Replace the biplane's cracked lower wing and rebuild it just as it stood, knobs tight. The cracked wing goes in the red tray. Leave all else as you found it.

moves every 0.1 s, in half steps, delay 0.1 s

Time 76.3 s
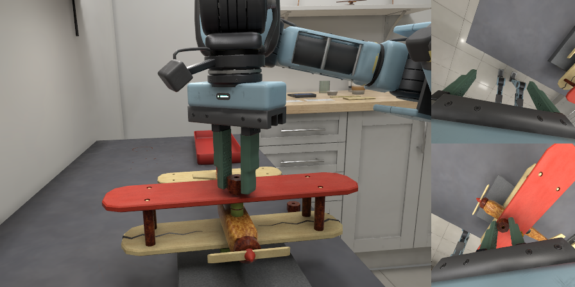C513 R505536351500600500414500551024e521487426 L555522292500600500464500593110e608479238

R500496503500390500500e499504498
R500496503500390500500
R500496503501390502500
R500496503501390502500
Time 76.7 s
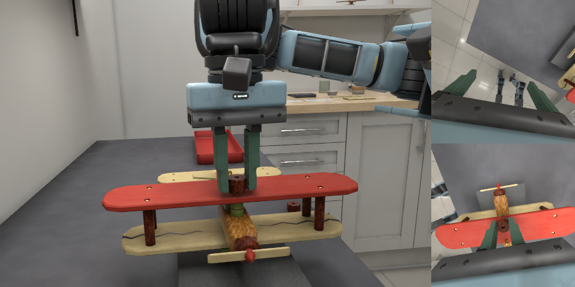C513 R505536351500600500404500471024e520489426 L555522292500600500464500593110e608479238

R498496501500390500500
R498496501500390500500e500502500
R498496501500390500500
R498494501500390500500
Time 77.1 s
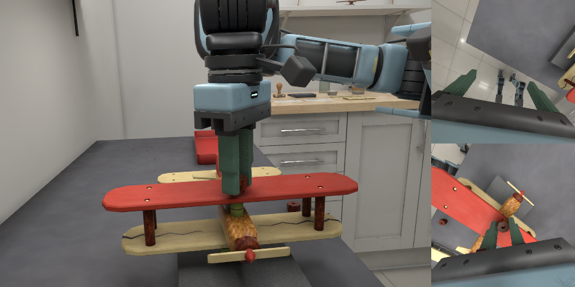C513 R506536351500600500458500409024e520491425 L555522292500600500464500593110e608479238

R498494501498390501500
R498494501498390501500
R498494501500390500500e499500498
R498494501500390500500
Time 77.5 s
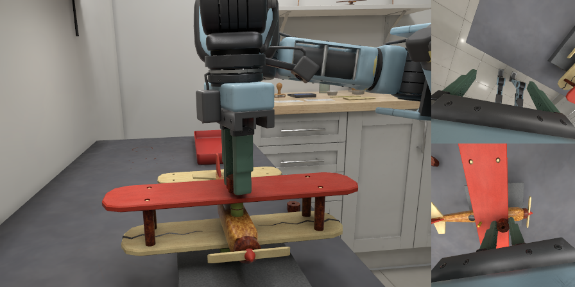C513 R506536351500600500540500408024e520493425 L555522292500600500464500593110e608479238

R500496500500390500500
R500502500500416500500
R499500498500460500500
R500500500
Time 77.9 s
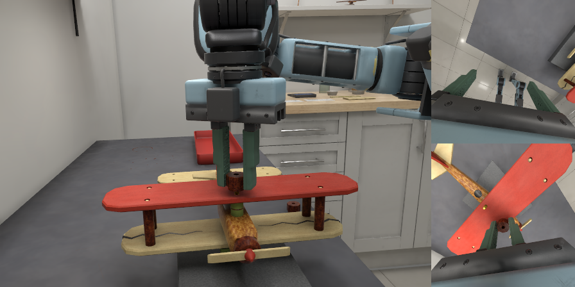C513 R505535351500600500592500461024e520494425 L555522292500600500464500593110e608479238

hold
hold
R500482500
R501464502500504500500
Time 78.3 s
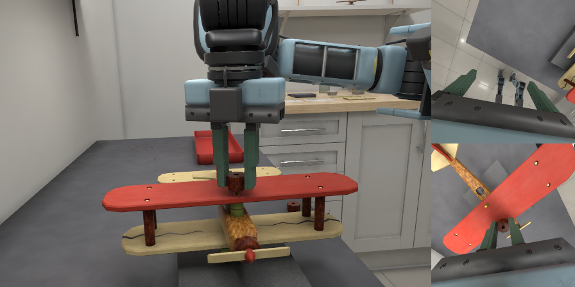C513 R505535351500600500594500465024e520494425 L555522292500600500464500593110e608479238

R508458509500518500500
R517464520500538500500e506474522
R527482534500564500500e506480540
R535500546500584500500
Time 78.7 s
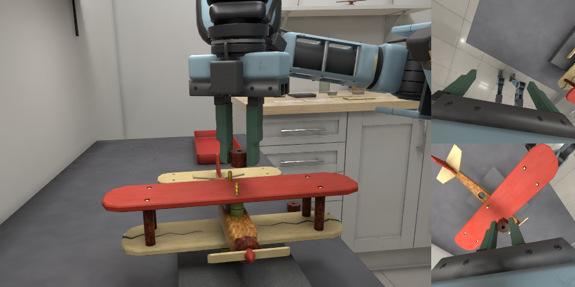C513 R507527353500600500587500451024e520489427 L555522292500600500464500593110e608479238

R539508551500594500500
R542510551500598500500
R541508550499600498500e512496556
R540510552500600497500e515492556
